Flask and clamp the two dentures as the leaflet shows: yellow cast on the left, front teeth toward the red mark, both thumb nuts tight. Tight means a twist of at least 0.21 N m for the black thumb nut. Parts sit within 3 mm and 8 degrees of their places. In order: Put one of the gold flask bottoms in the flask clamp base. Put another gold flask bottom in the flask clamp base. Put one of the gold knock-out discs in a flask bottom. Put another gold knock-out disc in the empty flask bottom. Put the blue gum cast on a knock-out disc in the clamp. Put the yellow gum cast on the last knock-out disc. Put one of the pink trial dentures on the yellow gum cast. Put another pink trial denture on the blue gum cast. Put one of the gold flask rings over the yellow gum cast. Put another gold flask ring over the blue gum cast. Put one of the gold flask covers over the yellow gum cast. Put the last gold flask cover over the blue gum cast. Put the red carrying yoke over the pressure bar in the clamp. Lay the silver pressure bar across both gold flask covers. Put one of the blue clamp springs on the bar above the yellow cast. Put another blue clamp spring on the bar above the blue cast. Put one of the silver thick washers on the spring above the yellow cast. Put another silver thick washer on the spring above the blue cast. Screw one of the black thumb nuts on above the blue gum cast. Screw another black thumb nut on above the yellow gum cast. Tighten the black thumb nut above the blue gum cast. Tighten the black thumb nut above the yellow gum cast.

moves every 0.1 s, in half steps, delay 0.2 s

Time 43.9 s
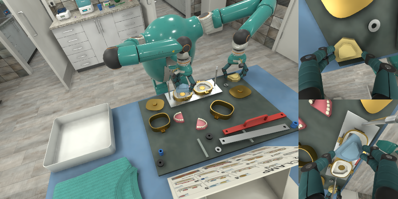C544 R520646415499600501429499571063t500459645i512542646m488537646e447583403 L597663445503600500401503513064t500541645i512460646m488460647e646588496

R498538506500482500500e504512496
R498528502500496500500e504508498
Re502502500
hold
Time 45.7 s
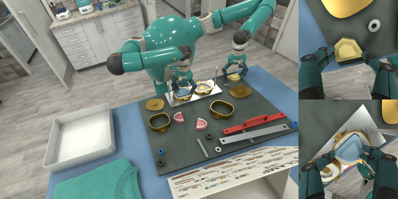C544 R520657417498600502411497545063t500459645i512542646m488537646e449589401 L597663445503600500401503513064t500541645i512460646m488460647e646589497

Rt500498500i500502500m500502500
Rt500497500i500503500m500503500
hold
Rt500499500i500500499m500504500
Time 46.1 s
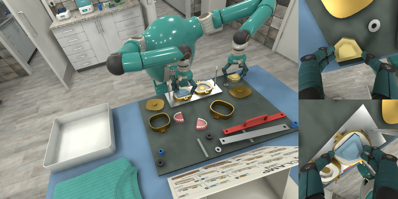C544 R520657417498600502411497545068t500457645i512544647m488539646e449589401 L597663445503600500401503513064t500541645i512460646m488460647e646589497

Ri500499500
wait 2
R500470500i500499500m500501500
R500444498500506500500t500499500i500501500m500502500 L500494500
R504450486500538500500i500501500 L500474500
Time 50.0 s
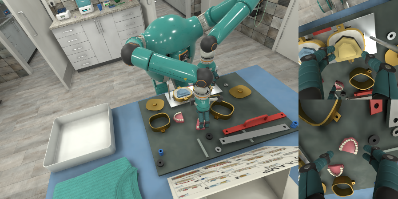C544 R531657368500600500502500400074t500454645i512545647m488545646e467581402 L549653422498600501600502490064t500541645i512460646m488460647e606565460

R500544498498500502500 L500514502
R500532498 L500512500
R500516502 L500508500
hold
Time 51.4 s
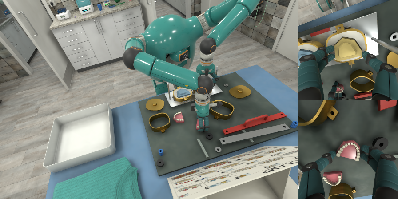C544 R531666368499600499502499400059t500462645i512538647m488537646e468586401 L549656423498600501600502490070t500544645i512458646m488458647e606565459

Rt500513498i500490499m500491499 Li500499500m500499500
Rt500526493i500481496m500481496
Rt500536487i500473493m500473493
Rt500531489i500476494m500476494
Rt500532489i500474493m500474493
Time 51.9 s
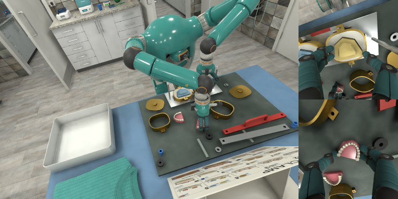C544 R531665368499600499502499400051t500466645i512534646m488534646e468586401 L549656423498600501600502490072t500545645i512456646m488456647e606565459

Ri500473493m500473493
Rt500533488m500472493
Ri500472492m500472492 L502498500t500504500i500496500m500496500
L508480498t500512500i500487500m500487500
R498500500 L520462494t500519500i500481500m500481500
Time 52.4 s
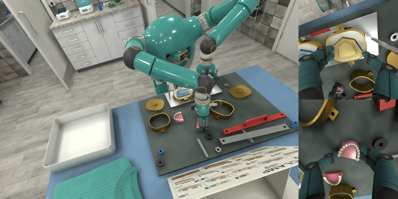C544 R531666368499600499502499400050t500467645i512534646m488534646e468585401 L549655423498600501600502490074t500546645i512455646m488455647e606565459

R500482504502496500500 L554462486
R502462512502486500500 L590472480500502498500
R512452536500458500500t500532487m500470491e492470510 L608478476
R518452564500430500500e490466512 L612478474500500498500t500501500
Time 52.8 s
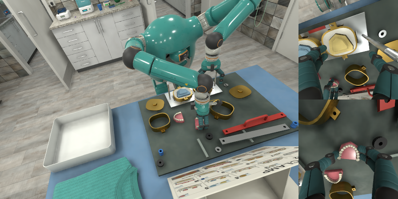C544 R531663368499600500505500400045t500469644i512530646m488533646e468585401 L557649421498600500600502490108t500563645i512438647m488438647e610564463

R522452578500414500500e492468512 L610480476i500499500m500499500
R520456582500410502500e496472512 L608480476
R522462584500408502500e500478510 L606478474498500498500
R522472584500408502500e504488506 L602480476
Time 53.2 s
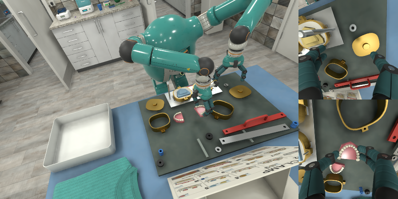C544 R535653382499600499554499416045t500469644i512530646m488533646e466579403 L581644415499600501599502490112t500565645i512436646m488436647e623567472

R522478584500408500500e510488506 L582484482
R522490584500408502500e516494504 L558490488
R524500584500408502500e522500502 L530494492
R522508582502410502500e528508500 L510498498500500498500
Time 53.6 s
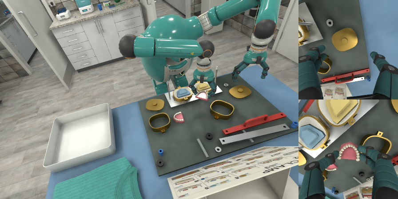C544 R541647400500600498595499469045t500469644i512530646m488533646e467575405 L600641411499600500599501490112t500565645i512436646m488436647e629570478

R520510580502412502500e530506502
R518512574500418502500
R514516550500444500500
R508520526500470500500
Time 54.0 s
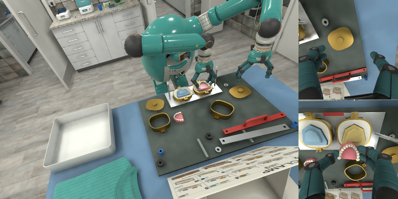C544 R545648417500600498594501535045t500469644i512530646m488533646e472575406 L603640410499600500599501490112t500565645i512436646m488436647e630570478

R504512510500488500500
hold
L500500500
hold
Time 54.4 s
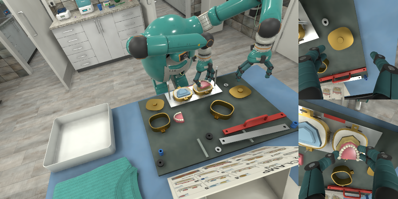C544 R547651422500600498584501554045t500469644i512530646m488533646e476577405 L602640410500600500599500490112t500565645i512436646m488436647e630570478

hold
R498486502500508500500 Lt500502500i500498500m500498500
R496476506500516498500
R494490508498520498500
R496514508498522498500
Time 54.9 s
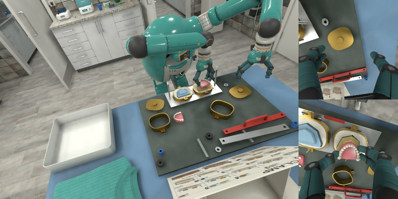C544 R547648423501600498587500549045t500469644i512530646m488533646e475576406 L603640410500600500599500490115t500567645i512435646m488435647e630570478

R498518504500514498500
hold
hold
hold
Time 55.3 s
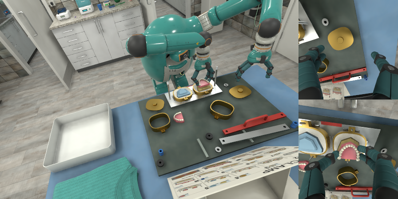C544 R546651424502600497592500539045t500469644i512530646m488533646e475576406 L603640410499600500599501490116t500567645i512434646m488434647e630570478

hold
R500508500498500500500
R500516502
R500518502e504502500
R500516500e504502500
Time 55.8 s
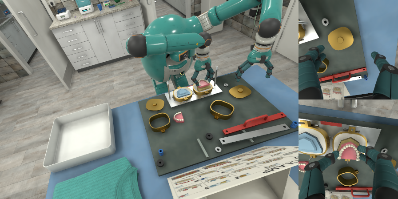C544 R546652424502600496592500539045t500469644i512530646m488533646e475576406 L602640410500600500599500490116t500567645i512434646m488434647e630570478

R500510500
R500504500
hold
hold
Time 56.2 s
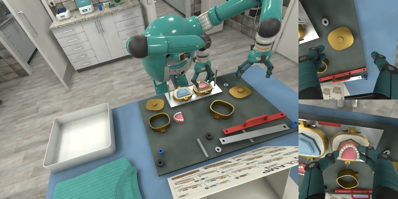C544 R546654424502600496592500539045t500470644i512530646m488533646e476577406 L602640410500600500599501490116t500567645i512434646m488434647e630570478

Rt500524492i500481495m500477494
Rt500509498i500494499m500492499
Rt500499500i500501500m500501500
Rt500498500i500502500m500502500
Rt500497500i500503500m500503500
hold
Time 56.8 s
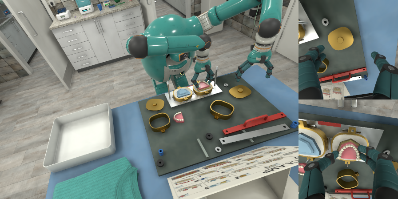C544 R546654424502600496592500539049t500467644i512532646m488535646e476577406 L602640410500600500599500490116t500567645i512434646m488434647e630570478

Ri500502500
hold
Rt500498500i500502500m500499500
hold
Rt500498501
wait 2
R500472500
R496444494500494500500t500496500i500505501m500504500
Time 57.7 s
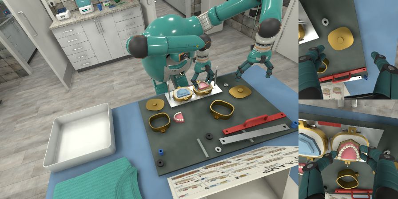C544 R546655424502600496592500539056t500463645i512536646m488537646e476577406 L602640410500600500599500490116t500567645i512434646m488434647e630570478

R476442468500468502500t500492500i500509501m500508500
R452456440500438504500t500492500e434502490
R436472420500420504500i500505500e418514486
R428486414502412504500e418526486
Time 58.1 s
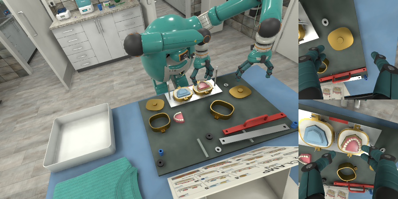C544 R541644418502600496580501559069t500457645i512543647m488542647e468575405 L603640410499600500599501490116t500567645i512434646m488434647e630570478

R428502414502410504500e422534488
R428516412500408504500e430534492
R430532412500410504500
R432542414500412504500
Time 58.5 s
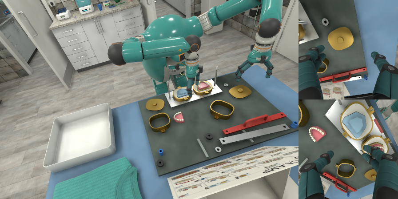C544 R527643402501600499535501594072t500455645i512544647m488544646e454579403 L602640410499600500599501490116t500567645i512434646m488434647e630570478

R438548422500420504500
R446546432500430502500
R464540454500452500500
R482530476500474500500e490512498
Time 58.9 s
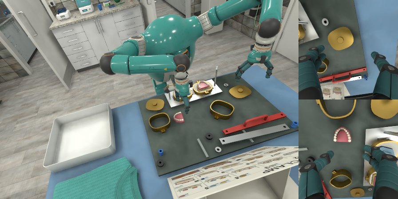C544 R513652385500600500475500597073t500455645i512544647m488544646e441588402 L602640410500600500599500490116t500567645i512434646m488434647e630570478

R494516492e498500500
R498504498498496500500
hold
R500500500500500500500
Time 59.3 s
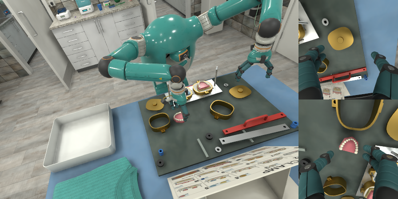C544 R509657380500600500458500591073t500455645i512544647m488544646e438592402 L603640410500600500599501490116t500567645i512434646m488434647e630570478

hold
hold
R500520502502500500500
R500540502
R500544500
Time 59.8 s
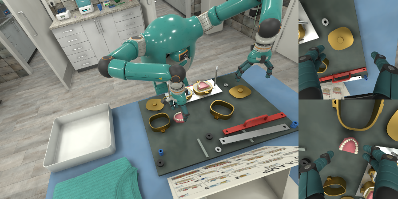C544 R509658380500600500458500591073t500455645i512544647m488544646e438592402 L602640410500600500599500490116t500567645i512434646m488434647e630570478

R500532500
R500516500
hold
hold
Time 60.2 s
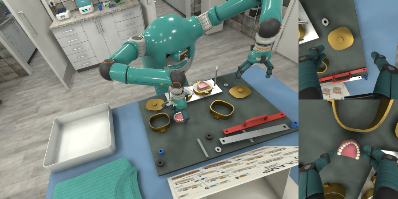C544 R509665380500600501458499591073t500455645i512544647m488544646e438596401 L602640410500600500599500490116t500567645i512434646m488434647e630570478

Rt500504500i500496500m500496500
Rt500505500i500495500m500495500
Rt500505500m500495500
Rt500505500i500495500m500495500
Rt500505500i500495500m500495500
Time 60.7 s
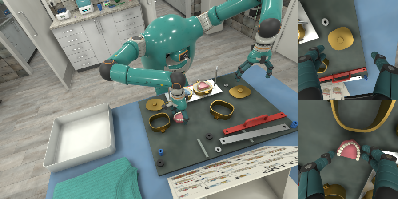C544 R509666380500600501458499591066t500458645i512541647m488541646e438596401 L602640410500600500599500490116t500567645i512434646m488434647e630570478

Rt500505500i500495500m500495500
Rt500505500i500495500m500495500
Rt500501500i500499500m500499500
Rt500511498i500491499m500492499
Rt500507499i500495499m500495499
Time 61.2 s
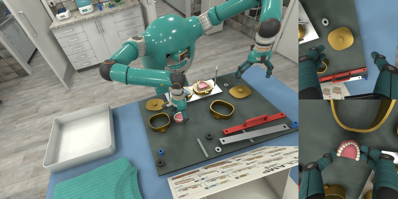C544 R509666380500600501458499591055t500464645i512536647m488536647e438596401 L602640410500600500599500490116t500567645i512434646m488434647e630570478

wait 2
R502478504502504502500
R504456512500514502500
R510440536498540500500t500506499i500494499m500495500e498464508
R514438560498568500500e500458512
R518442574500586500500t500508499i500493499m500494500e504454512
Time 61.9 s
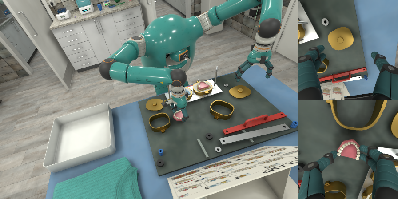C544 R509661381499600501462498593054t500465645i512536647m488535646e439594402 L602640410500600500599500490116t500567645i512434646m488434647e630570478

R518454580500592500500t500509498i500492499m500493499e508462510
R520466580498594498500t500510498e508464510
R518486580498594498500t500511498i500491499m500492499e516468508
R518504576500590498500
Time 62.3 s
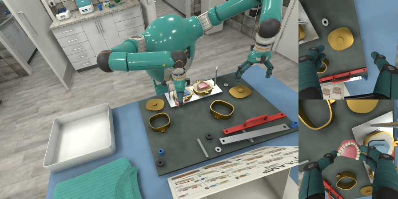C544 R513649395500600500519500598053t500465645i512535646m488534647e439585404 L603640410500600500599501490116t500567645i512434646m488434647e630570478

R518514570500584498500t500513498i500489499m500490499
R512520550500560500500
R506520526502534500500t500515497i500488498m500489498
R502514510502514498500
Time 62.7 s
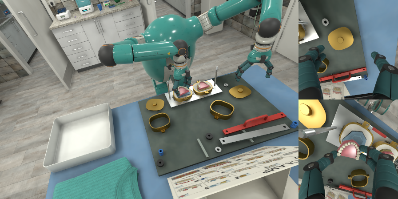C544 R518649413500600498578501562052t500465645i512535647m488534647e445579405 L602640410499600500599501490116t500567645i512434646m488434647e630570478

Rt500516496i500487497m500488497
Rt500517496i500486497m500487497
Rt500518495
hold
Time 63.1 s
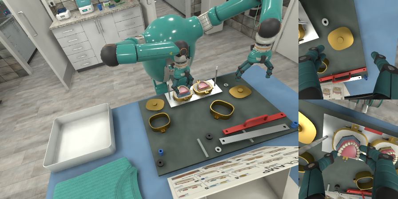C544 R518651415500600498584501554052t500465645i512534647m488534647e445580404 L602640410500600500599500490116t500567645i512434646m488434647e630570478

Rt500520495i500485497m500486497
Rt500521495i500484497m500485497
hold
R500502500t500522494i500482496m500483496
R498508500
R498514502498502500500t500524493i500481496m500482496
R498518500
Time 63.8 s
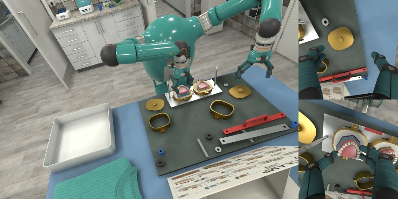C544 R518651415500600498584501554051t500466645i512534647m488534646e445580404 L602640410500600500599500490116t500567645i512434646m488434647e630570478

R500516500t500526492i500480495m500481495
R500510500
Rt500527492i500478495m500479495
Rt500528491
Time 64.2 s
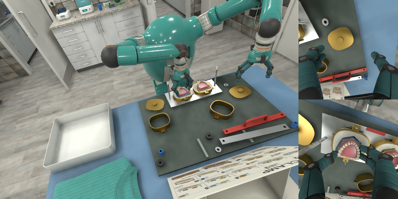C544 R518654415500600497585501553051t500466645i512534646m488533646e445581404 L602640410500600500599500490116t500567645i512434646m488434647e630570478

hold
Rt500523494i500483497m500483497
Rt500508498i500494499m500494499
Rt500499500i500501500m500501500
Rt500498500i500502500m500502500
Rt500497500i500503500m500503500
hold
